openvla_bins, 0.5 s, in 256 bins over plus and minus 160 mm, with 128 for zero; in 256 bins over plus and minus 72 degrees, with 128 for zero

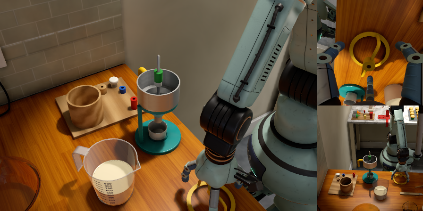R 125 209 765, 0 73 68, -93 25 -27, 130, tips 0 -73 146, 63 36 147, -63 37 147. Base. Camera 713, 0 -74 -67

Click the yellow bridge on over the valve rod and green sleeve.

128 144 143 128 128 128 233 128 128 128 128 128 128 128 128 128 128 128 128
